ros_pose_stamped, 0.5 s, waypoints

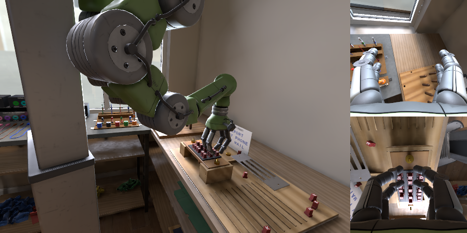R 381 -156 124, 0 1 -100, -94 35 0, 20, tips 18 -18 147, 18 18 147, -18 19 147, -18 -18 147. L 498 572 352, 59 52 -62, 78 -57 26, 126, tips 18 74 147, 18 -74 147, -18 -74 147, -18 74 147. Base. Camera -149 -495 425, 64 72 -27, 75 -66 5
right_pose: {position: {x: 0.3810, y: -0.1563, z: 0.1242}, orientation: {x: -0.571, y: 0.821, z: 0.002, w: 0.002}}
right_gripper: {position: 0.0201}
right_thumb: {thumb_x: 0.0184, thumb_y: -0.0184, thumb_z: 0.1466}
right_index: {index_x: 0.0184, index_y: 0.0178, index_z: 0.1466}
right_middle: {middle_x: -0.0184, middle_y: 0.0186, middle_z: 0.1467}
right_ring: {ring_x: -0.0184, ring_y: -0.0185, ring_z: 0.1466}
left_pose: {position: {x: 0.4981, y: 0.5720, z: 0.3521}, orientation: {x: -0.776, y: -0.454, z: -0.429, w: 0.085}}
left_gripper: {position: 0.1261}
left_thumb: {thumb_x: 0.0184, thumb_y: 0.0740, thumb_z: 0.1466}
left_index: {index_x: 0.0184, index_y: -0.0741, index_z: 0.1465}
left_middle: {middle_x: -0.0184, middle_y: -0.0741, middle_z: 0.1465}
left_ring: {ring_x: -0.0184, ring_y: 0.0741, ring_z: 0.1465}
base: {forward: 0.0000, left: 0.0000, turn_left: 0.000}

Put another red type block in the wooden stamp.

right_pose: {position: {x: 0.4869, y: -0.1872, z: 0.1293}, orientation: {x: -0.532, y: 0.847, z: 0.001, w: 0.002}}
right_gripper: {position: 0.0208}
right_thumb: {thumb_x: 0.0184, thumb_y: -0.0178, thumb_z: 0.1468}
right_index: {index_x: 0.0184, index_y: 0.0181, index_z: 0.1469}
right_middle: {middle_x: -0.0184, middle_y: 0.0184, middle_z: 0.1464}
right_ring: {ring_x: -0.0184, ring_y: -0.0193, ring_z: 0.1467}
left_pose: {position: {x: 0.4985, y: 0.5718, z: 0.3520}, orientation: {x: -0.777, y: -0.454, z: -0.427, w: 0.086}}
base: {forward: -0.0001, left: -0.0003, turn_left: 0.000}
